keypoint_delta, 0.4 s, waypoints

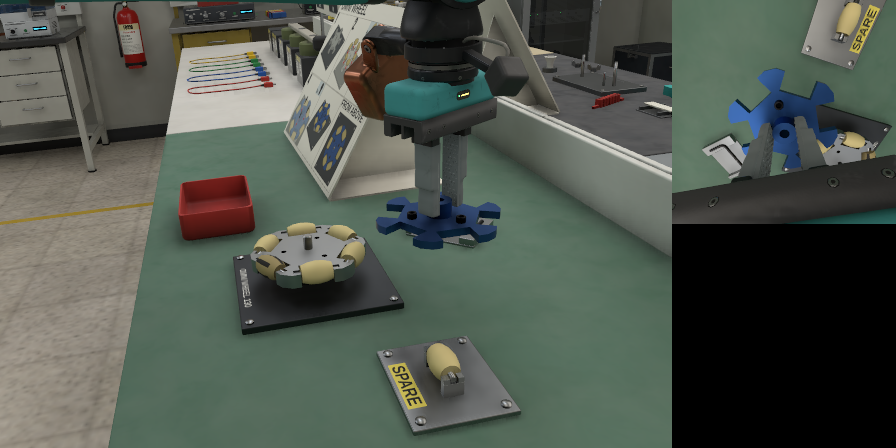R 91 229 573, -1 100 1, -75 0 -67, 26. Camera 1194, -3 40 92, 100 6 0

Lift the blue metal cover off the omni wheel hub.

R600535467483499481521500515
